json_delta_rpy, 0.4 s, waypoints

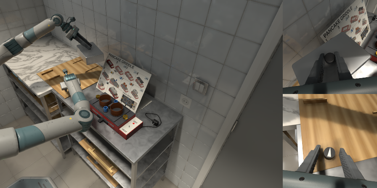R 665 205 32, 21 61 -77, 95 -32 0, 55. L 867 192 320, 50 -50 -71, -71 -71 0, 29. Base. Camera 170 -940 981, 58 50 -65, 69 -72 5

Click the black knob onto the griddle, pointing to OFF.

{"right": {"position": {"x": 0.2, "y": 0.0, "z": 2.2}, "grip": 0.00}, "left": {"position": {"x": -0.3, "y": 0.3, "z": 0.9}, "rotation": {"roll": -0.1, "pitch": -0.1, "yaw": 0.0}, "grip": 0.00}}
